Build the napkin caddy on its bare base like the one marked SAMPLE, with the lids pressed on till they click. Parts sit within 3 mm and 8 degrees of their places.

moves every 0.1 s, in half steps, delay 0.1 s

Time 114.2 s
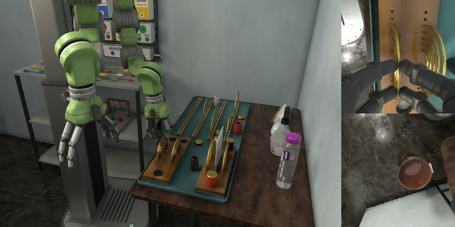C527 R450607408500600500561500579126t518426647i518574647m482574647r482426647e436568480 L493649490514599495594485468000t518508647i518492647m482492647r482508647e458592566

hold
hold
Lt500511500i500492500m500492500r500508500
Lt500512499i500493499m500493499r500507499
Lt500511498i500493499m500493499r500507499
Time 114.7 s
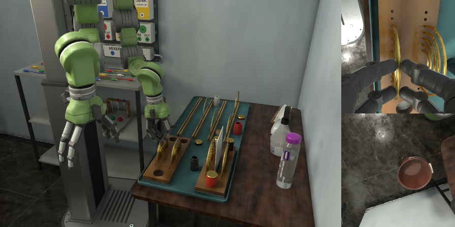C527 R450607408500600500561500579126t518426647i518574647m482574647r482426647e436568480 L493649490514599495594485468007t518513647i518490646m482490647r482511647e458592566

Lt500503500i500496500m500496500r500504500
Lt500497501i500499501m500499501r500501501
Lt500495501r500499501
Lm500501500
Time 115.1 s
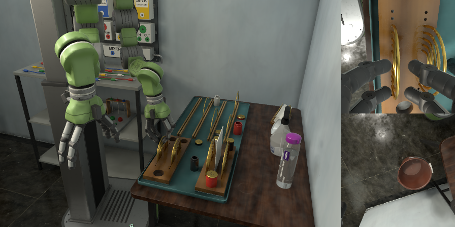C527 R450607408500600500561500579126t518426647i518574647m482574647r482426647e436568480 L493649490514599495594485468017t518518647i518485646m482485647r482516647e458592566

Li500501500
hold
hold
L499478502
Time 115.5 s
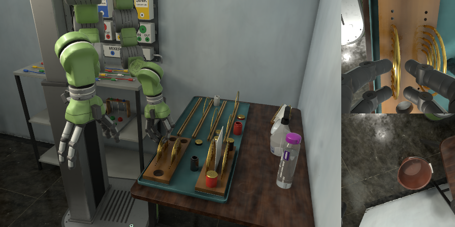C527 R450607408500600500561500579126t518426647i518574647m482574647r482426647e436568480 L493649490514599495594485468014t518515647i518485647m482486647r482515647e458592566

L503460503
L515458513
L532464524
L556470537
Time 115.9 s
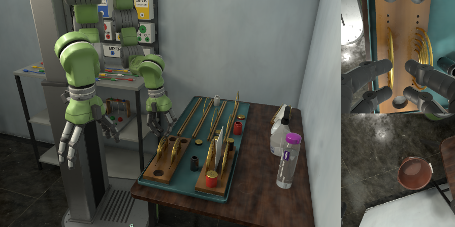C527 R450607408500600501561500579126t518426647i518574647m482574647r482426647e436568480 L495642492515599495594485468014t518515647i518485647m482486646r482514647e458591566

L576478547
L582484554
L584486554
L584492554
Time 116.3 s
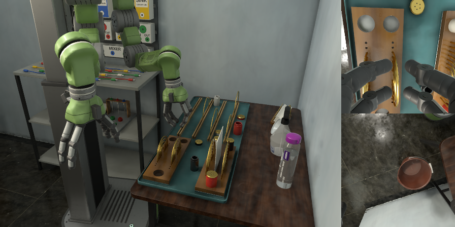C527 R450607408500600500561500579126t518426647i518574647m482574647r482426647e436568480 L512638502514599494594485468014t518515647i518485647m482486646r482514647e462591569

L584494554
L584496554
L584498554
L584500554
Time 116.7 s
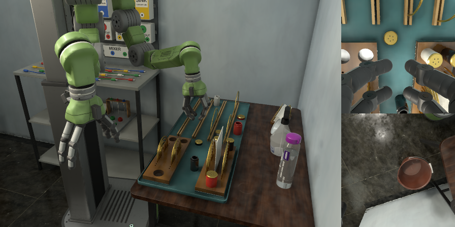C527 R450607408500600501561500579126t518426647i518574647m482574647r482426647e436568480 L530637514514599495594485468014t518515647i518485647m482486646r482514647e468590572

L584502554501500498500
L584504554
L584508554
L580514553
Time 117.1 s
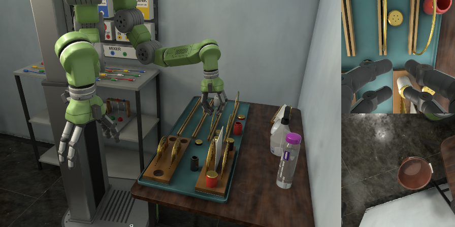C527 R450607408500600500561500579126t518426647i518574647m482574647r482426647e436568480 L550638526514599495594485468014t518515647i518485647m482486646r482514647e477588573

L575518549
L556524537
L533530522
L514536510
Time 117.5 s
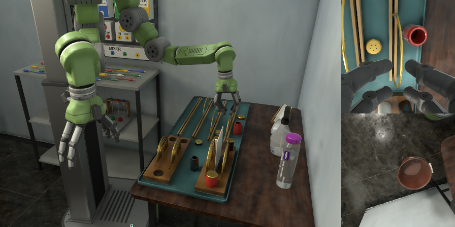C527 R450607408500600500561500579126t518426647i518574647m482574647r482426647e436568480 L564643535514599495594485468014t518515647i518485647m482486646r482514647e486584574

L503534505
L497522503
hold
hold
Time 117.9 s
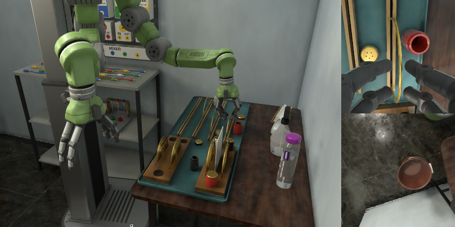C527 R450607408500600500561500579126t518426647i518574647m482574647r482426647e436568480 L565649535514599495594485468014t518515647i518485647m482486646r482514647e488585574

hold
Lt500493500i500507500m500506500r500494500
hold
Lm500506500
hold
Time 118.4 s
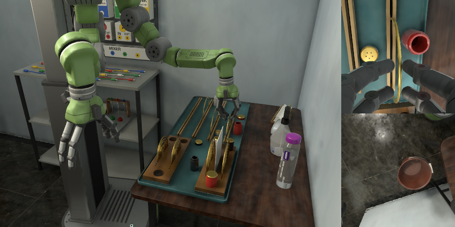C527 R450607408500600500561500579126t518426647i518574647m482574647r482426647e436568480 L565649535515599495594485468005t518510647i518489647m482489647r482511647e487585574

hold
Lt500498499i500503499m500502500r500497499
Lt500497498i500504498m500503499r500496498
Lt500496499i500505498m500504499r500495498
Lt500496498i500506497m500505498r500494497
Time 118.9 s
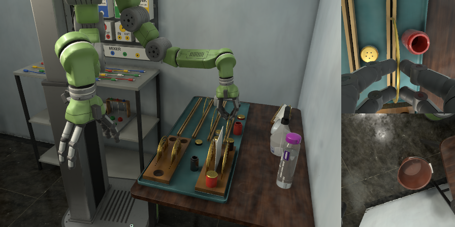C527 R450607408500600500561500579126t518426647i518574647m482574647r482426647e436568480 L565649535515599495594485468001t518508646i518491647m482491647r482509647e487585574

Lt500496499i500506498
hold
hold
L499492502
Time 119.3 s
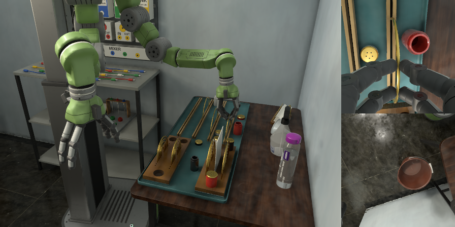C527 R450607408500600500561500579126t518426647i518574647m482574647r482426647e436568480 L565649535515599495594485468000t518508647i518492647m482491647r482508646e487585574

L498482501
L496466499
L491450495
L481434488
